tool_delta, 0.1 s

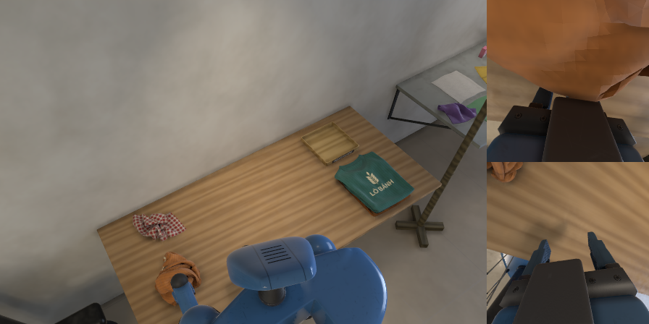R -72 1779 874, -18 94 29, 41 -20 89, 70. L -333 1928 750, 0 100 0, 85 0 53, 46. Base. Camera 2741, -2 77 64, 100 3 0

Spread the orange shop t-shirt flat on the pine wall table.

L500500500500500500491 B500500500
